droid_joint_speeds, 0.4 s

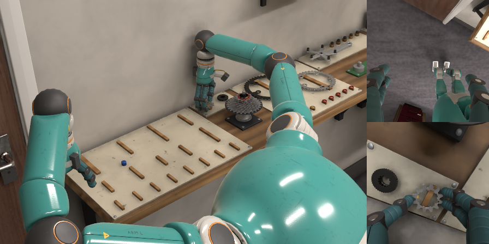R joints 86 90 -58 59 97 -90 -105, 528 -596 863, 1 1 -100, -10 99 1, 46, tips 0 -33 145, 12 31 147, -12 30 146. L joints 159 88 -95 110 -53 105 -33, 399 252 1105, 0 0 -100, 0 -100 0, 126, tips 0 75 145, 12 -74 147, -12 -74 147. Torso joints 373. Base. Camera -331 964 1913, 44 -72 -53, -87 -50 -5

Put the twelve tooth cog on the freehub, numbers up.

[0.01, 0.01, 0.01, 0.00, -0.01, -0.02, 0.00, 0.76, 0.000, 0.006, -0.002, 0.000, -0.005, 0.000, 0.000, -0.003, 0.001, 0.00, 0.00, 0.00, 0.00, 0.00, 0.00, 0.00, 0.00, 0.000, 0.000, 0.000, 0.000, 0.000, 0.000, 0.000, 0.000, 0.000, 0.000, 0.000, 0.000, 0.000]
